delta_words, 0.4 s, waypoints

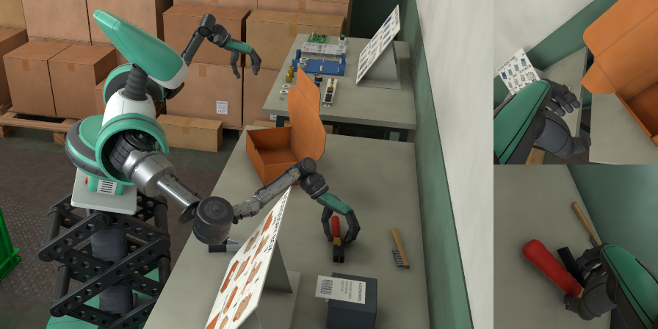R 277 978 1312, 0 91 -41, 99 -5 -12, 37, tips 14 25 123, 21 78 125, 4 76 125, -13 72 121, -27 76 109. L 12 718 1931, 18 98 2, -97 18 -19, 47, tips 15 -16 124, 21 -78 125, 4 -78 125, -12 -78 122, -28 -80 109. Base. Camera 993, 1 49 87, 100 -2 0

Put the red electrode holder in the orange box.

R right 1 up 44 tipaway 0 close 15t502522494i500486498m500492498r500498500l500499500 L right 0 close 1t500500500i500500501m500500500r500500500l500500500 B500500500
